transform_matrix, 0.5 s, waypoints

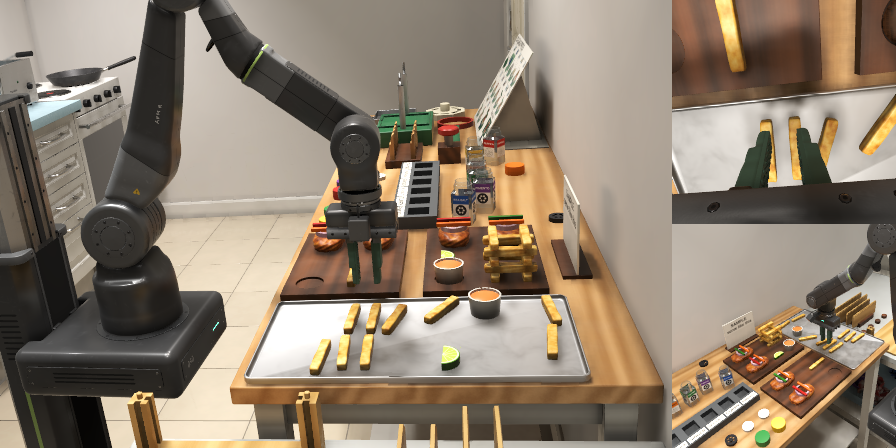R 481 -12 69, 0 0 -100, 100 3 0, 23. Base. Camera 698 -1141 580, -21 92 -34, 98 19 -9
matrix: -0.027 1.000 -0.004 0.481 1.000 0.027 0.000 -0.012 0.000 -0.004 -1.000 0.069; gripper: 0.023
base: 0.000 0.000 0.000

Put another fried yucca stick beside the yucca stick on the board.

matrix: -0.008 1.000 0.000 0.496 1.000 0.008 -0.004 -0.045 -0.004 0.000 -1.000 0.042
